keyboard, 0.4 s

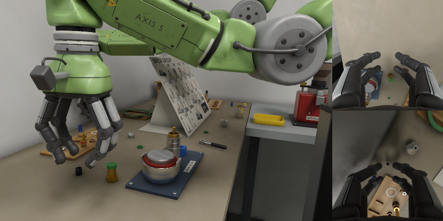R -254 225 916, -6 97 25, 98 0 21, 22, tips 18 -19 147, 18 19 147, -18 19 147, -18 -19 147. L -125 157 374, 0 100 0, -98 0 20, 32, tips 18 24 146, 18 -24 147, -18 -24 146, -18 24 147. Base. Camera 287, 1 22 97, 100 -3 0

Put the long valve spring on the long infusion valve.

R> d1 f8
